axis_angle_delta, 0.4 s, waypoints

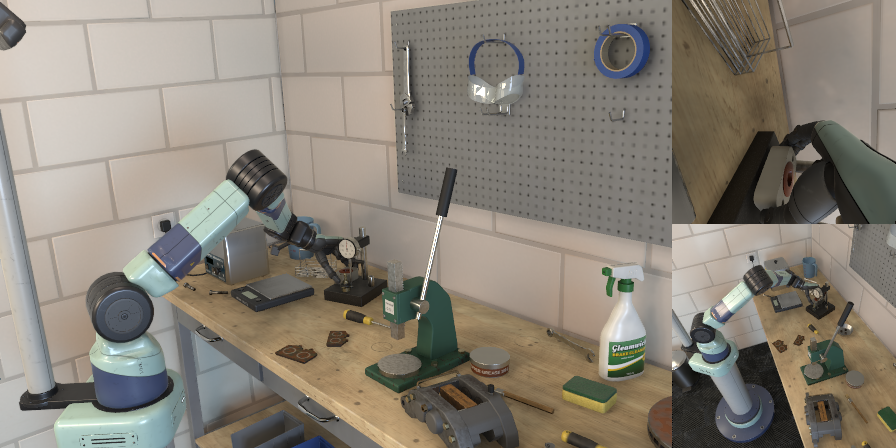R 466 516 54, 54 -31 -78, 54 84 5, 70, tips 14 4 124, 24 89 125, 7 90 125, -10 43 56, -22 42 51. Camera 504 -1213 668, -3 96 -26, 100 1 -7

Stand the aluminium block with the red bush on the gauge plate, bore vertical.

position: 0.1 -0.1 -0.5; gripper: 5.6; thumb: 0.1 1.8 -0.1; index: -0.1 -0.9 0.0; middle: 0.0 -0.8 -0.1; ring: 0.0 -0.1 0.0; little: 0.0 0.0 0.0
